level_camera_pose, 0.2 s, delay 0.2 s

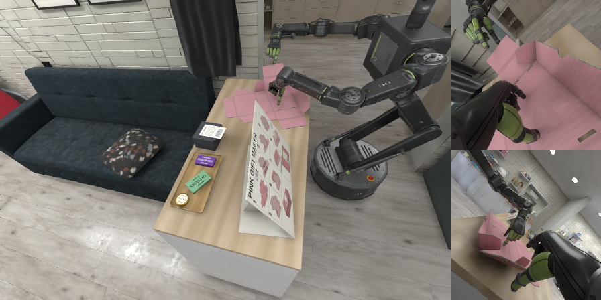R 213 644 1215, -22 83 -51, -11 -54 -84, 53, tips 15 0 126, 15 93 125, 7 44 74, -10 40 66, -21 39 60. L 198 739 989, -13 99 -2, 2 -2 -100, 49, tips 15 -3 124, 15 -90 126, 6 -44 73, -9 -41 65, -21 -40 59. Base. Camera 761, -10 75 65, 99 13 0
R553661554478583449489446416053t500500500i500500500m500500500r500500500l500500500 L550685497487599498502498400049t500500500i500500500m500500500r500500500l500500500 B500500500

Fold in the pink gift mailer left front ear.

R562651533478592466477462411046t501506501i501488501m500500499r500500499l500500499 L558671488483598510522513403051t500501500i501498499m500500501r500500501l500501501
